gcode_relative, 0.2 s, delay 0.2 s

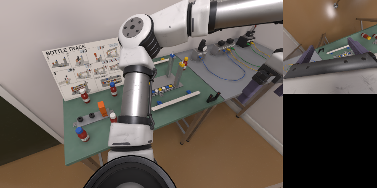R 398 -385 367, 0 0 -100, 0 100 0, 110. Base. Camera 246 -15 626, 64 -14 -75, -21 -98 0

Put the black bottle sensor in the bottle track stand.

M100 (base) 20.9 -34.5 1.8
